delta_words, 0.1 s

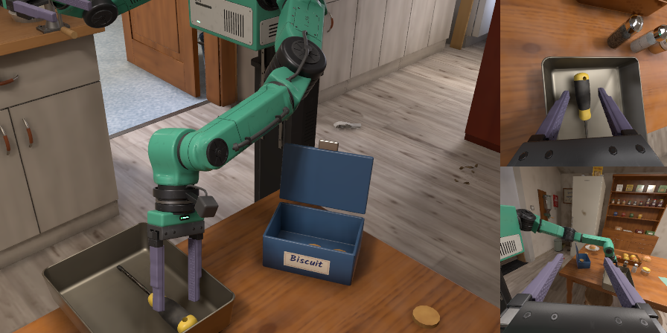R -350 294 1049, 86 10 -50, -50 0 -87, 80. L -113 613 607, 0 89 -46, -71 -33 -63, 56. Camera 663, 0 53 85, 100 0 0

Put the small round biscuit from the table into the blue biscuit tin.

R right 1 tipaway 0 L right 8 up 49 tipaway 1 tipright 1
